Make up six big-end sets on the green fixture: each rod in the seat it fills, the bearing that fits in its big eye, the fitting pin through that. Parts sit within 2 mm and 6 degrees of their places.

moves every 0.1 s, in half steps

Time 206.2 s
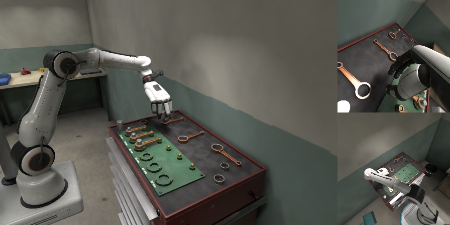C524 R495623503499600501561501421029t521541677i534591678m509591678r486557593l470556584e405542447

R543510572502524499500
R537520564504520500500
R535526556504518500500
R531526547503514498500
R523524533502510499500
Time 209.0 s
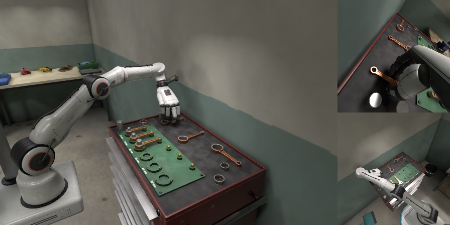C524 R507637523500600503542503409024t521544677i534589678m509588678r486557593l470556584e423570469

Rt500505500i500495500m500495500
Rt500505500i500495500m500495500
Rt501500500i500495500m500495500
Rt500499500i500494500m500499500
Ri500494500
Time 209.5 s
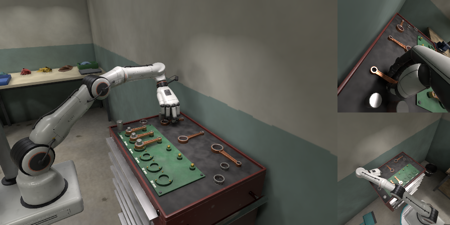C524 R507637523500600503542503409016t521545677i534583678m509584678r486557593l470556584e423570469

Ri499494500
Rt501508498i499496499m500496499
Rt502523493i498490496m499490496r500500497l500500497
Rt504536487i497484493m499484493r500500496l500500496
Rt504538484i496482492m499483491r500500496l501500496
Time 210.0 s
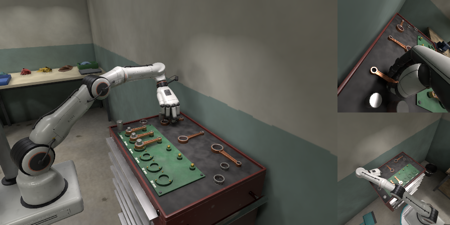C524 R507637524500600503542503409011t521548676i534580678m509582678r486557590l470556581e423570469

Rt504538484i496481492m499482491r500500496l501501496
R498502497r500500496
Rt504537485r500501496l500501497
Rr500501496l500501497
hold
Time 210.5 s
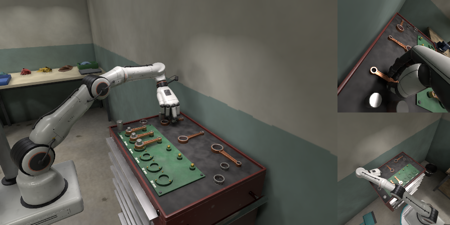C524 R507637523500600503542503409011t521549676i535580678m510582677r486558584l470558576e422570469

R498488497r499501496l500501497
R497462492
R495438473
R486428443r500502498l500501498
R481446416500498500500
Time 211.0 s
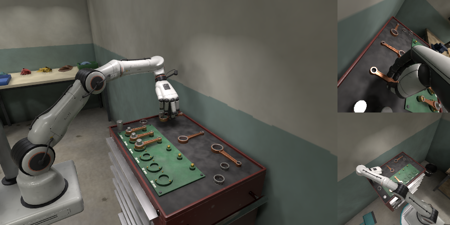C524 R505625515500600504542503409011t521549676i535580678m510582678r486559580l469559572e420562464

R476474404
R474492398498498501500
R474498394498498501500
R474496394
R473496392498498501500
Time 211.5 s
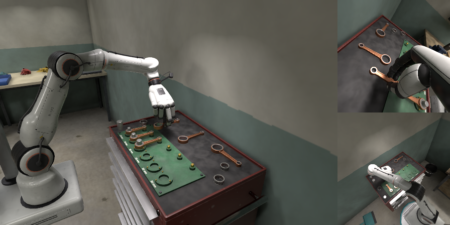C524 R498624488500600504544504410011t521549676i535580678m510582678r486560579l469559572e407541443

R474496394
R474496394497498499500
R474498394
R474500394
R475502395496500500500
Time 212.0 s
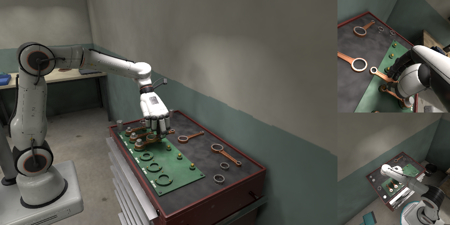C524 R491624459501600504546503411011t521549676i535580678m510582678r486560579l469559572e393532425

R475508400497498499500
R478512412
R486510443
R494504468
R498500489
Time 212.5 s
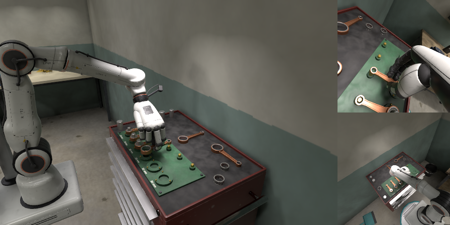C524 R488627443501600504547503412011t521549676i535580678m510582678r486560579l469559572e384529416

Rt505537485m497481491r499501500
R500498500
R500498500498500501500
hold
R499498498
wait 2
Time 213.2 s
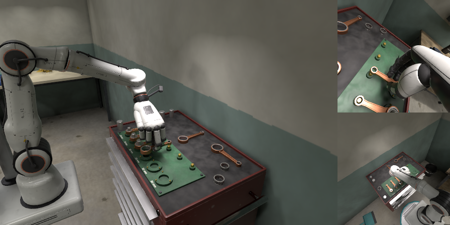C524 R488627442501600503547502412011t521549676i535580678m509581678r485561580l469559572e384529416

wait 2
R500502500500498500500
R500506500499496503500
R500508500499496503500
R501508497
R499508498
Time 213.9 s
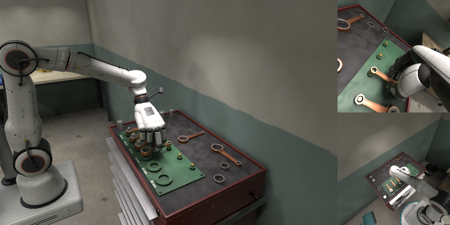C524 R488629443499600502549502413011t521549676i535580678m509581678r485561580l469559572e385529417

R499508498
R499508498
R499510498
R499508498
R499508498
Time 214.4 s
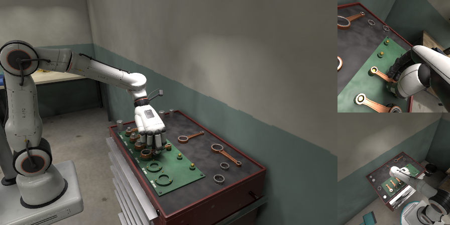C524 R488632443499600502549502413011t521549676i535580678m509581678r485561580l469559572e386529417

hold
R499500498
hold
Rt504535486i495482493m499483491
R499502498t502518495i498491497m500491496
Rt500499500i501500500m500499500
Ri501501500m500501500
Rt500499500i500502500m499502500
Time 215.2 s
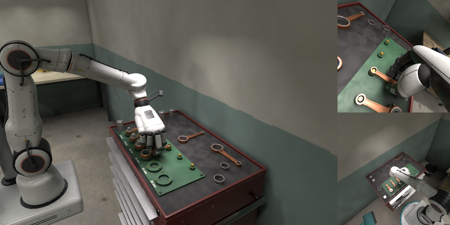C524 R488633443499600502549502413015t521546677i535582678m509583678r485561580l469559572e386529417

Rt500499500i500502500m500502500
Rt500498500i500503500m500503500
Rt500493500i500509500m500508500r500497504l500499502
Rt500495500i499508500m500507500r500497509l501497508
Rt500498500i499505500m500504500r501498508l500498505
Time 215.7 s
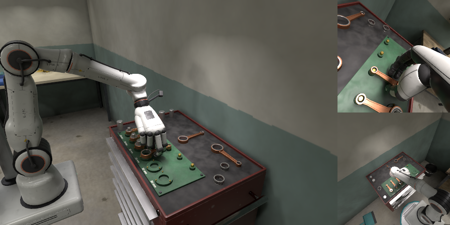C524 R488633443499600502549502413030t521540677i534591678m509591678r486558586l469557577e386530417

Rt500501500l501498508
R499488498r500500503l501499506
R499472498t500501500r500500503l501498504
R507464496500498500500t500495500i500505500m500505500r500500503l501500502
R519462493500494500500t500494500i500507500m500507500r500500503
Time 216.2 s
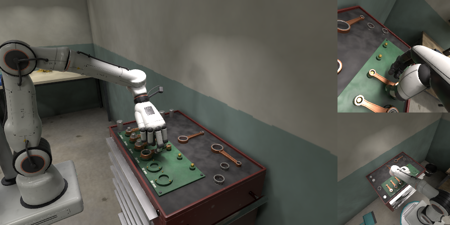C524 R489627442499600502550502413034t521539677i534594678m509594678r486558592l470555584e385529417

R543472485500488500500
R571488475500480500500
R591498469500474500500r500500501
R598500468499472498500
R598498468500472496500
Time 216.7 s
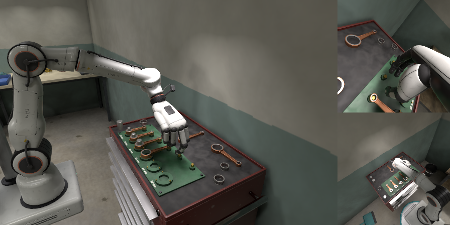C524 R510625435497600501567503426042t521535677i534598678m509598678r486557594l470556584e393531418

R599498467500472496500
R601498466500472496500
R599500467501472494500
R598500465501472494500
R600504464501472494500
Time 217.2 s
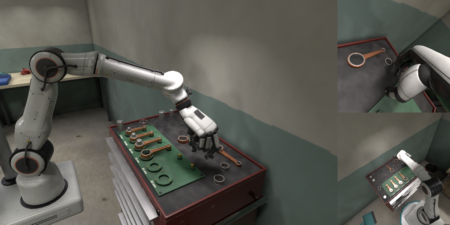C524 R538625426497600501584503447042t521535677i534598678m509598678r486557594l470556584e408535418

R599514467501474494500
R593524468501474494500
R574524475500478493500
R548520482500486493500
R522510491501494494500
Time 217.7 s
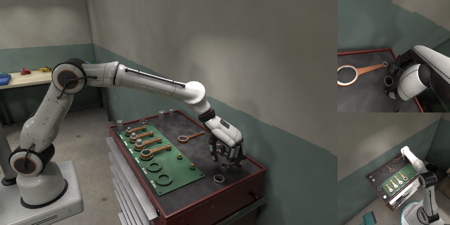C524 R558631420499600501593502464042t521535677i534598678m509598678r486557594l470556584e425544416

hold
hold
hold
hold
hold
R498498501
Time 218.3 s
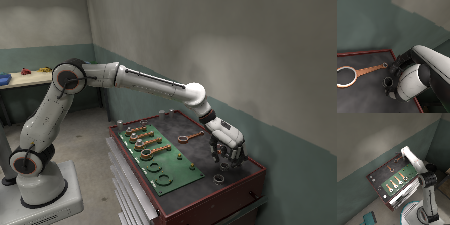C524 R558631420500600501593501464042t521535677i534598678m509598678r486557594l470556584e425544416

R498498504
hold
hold
hold
R497504499
R497510499499500498500
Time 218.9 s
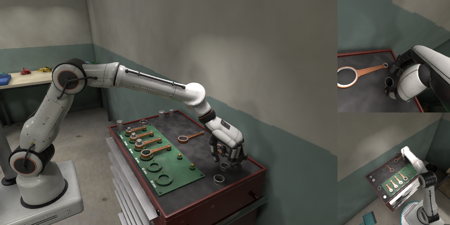C524 R558631420500600501593500464042t521535677i534598678m509598678r486557594l470556584e425544416

R497516499
R497518499
R497516499
R499510498
hold
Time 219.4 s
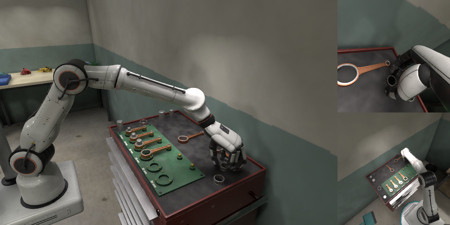C524 R558636420500600501593500464042t521535677i534598678m509598678r486557594l470556584e426545416

hold
Rt500504500i500496500m500497500
Rt500506500i500494500m500495500
Rt500506500i500494500m500495500
Rt500505500i500494500m500494500
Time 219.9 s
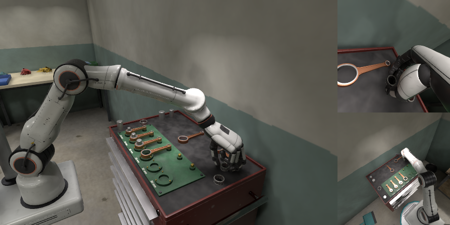C524 R558636420501600501593500464032t521540677i534593678m509594678r486557594l470556584e426545416

Rt500501500i500494500m500494500
Rt501503499i500498499m500499499
Rt501508498i499498499m500499499r500500498l500500499
Rt501513496i499497498m500498498r500500496l500500496
Rt501513497i499494498m500495498r500500496l501501496
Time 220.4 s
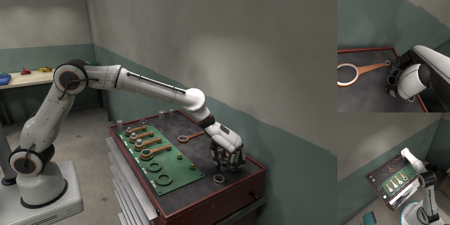C524 R558636420501600501593500464029t521542676i534591678m509592678r486557592l470556583e426545416

Ri499493498m500494498r500500496l501501496
Rr500500496l501501496
Rr500500496
Rr499501496l500501497
R496494500r499501496l500501497
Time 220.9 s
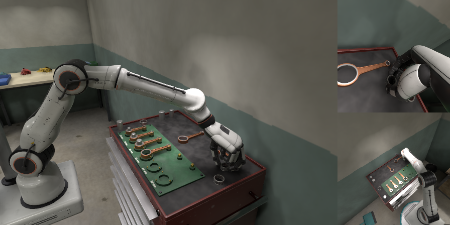C524 R558636420501600501593500464028t521542676i534591678m509592678r486558585l470557577e426545416

R494472501
R486446504r500501497l500501497
R460432508501498502500
R431434514500496504500r500502498l500501498
R408458519500494504500
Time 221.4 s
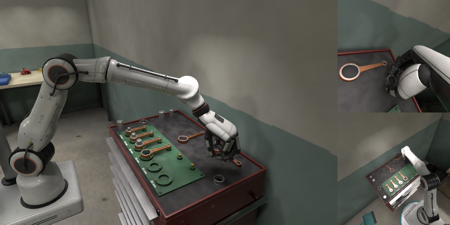C524 R550623422500600501594500465028t521542677i534591678m509592678r486559581l469559573e416539416

R397486524503492505500
R394500523503492508500r499502499
R396500522503494508500
R394500523503494508500
R392500523503494508500
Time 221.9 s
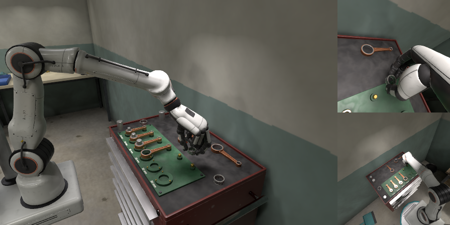C524 R522622428497600503596504471028t521542677i534591678m509592678r485561580l469559572e393530414

R392500523503494508500
R393502524503492508500
R394504523501492509500
R393506524501492509500
R396510522503494508500
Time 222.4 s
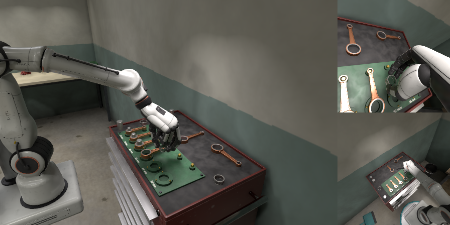C524 R493622434493600503597508477028t521542677i534591678m509592678r485561580l469559572e369529409

R405516521503494508500
R430516515
R459512509501496506500
R482506504501498506500
hold
